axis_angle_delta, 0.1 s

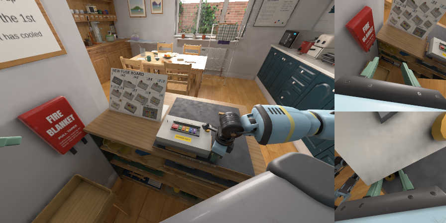R 341 -335 30, 0 0 -100, 58 -82 0, 44. L 453 307 300, 61 -28 -74, -42 -91 0, 62. Base. Head -20 40. Camera 156 -28 532, 72 -26 -64, -33 -94 0

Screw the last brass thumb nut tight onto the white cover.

right position: 0.0 0.0 -0.1; rotation: 0.93 -0.13 -0.33 0.1; gripper: 0.4
left position: 0.0 0.0 0.0
base: 0.0 0.0 0.0
head: 0.2 0.0
